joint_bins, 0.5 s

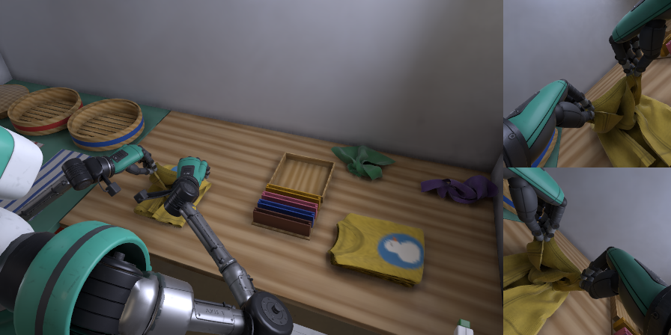R joints 33 44 -47 122 4 -50 47, 531 -74 948, 51 15 -85, 79 32 53, 0, tips 16 39 124, 22 51 126, 4 50 125, -12 47 121, -28 49 109. L joints 19 26 -32 123 2 -54 27, 528 59 952, 51 -15 -85, -79 30 -53, 0, tips 16 -42 125, 21 -53 126, 2 -47 126, -13 -46 121, -28 -48 109. Torso joints 273. Base. Camera -166 -540 1680, 71 29 -65, 35 -94 -3

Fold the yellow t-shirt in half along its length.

117 131 130 138 114 129 134 0 128 128 128 128 128 128 128 128 128 128 128 128 128 128 128 117 131 129 138 120 131 131 0 128 128 128 128 128 128 128 128 128 128 128 128 128 128 128 128 128 128 128
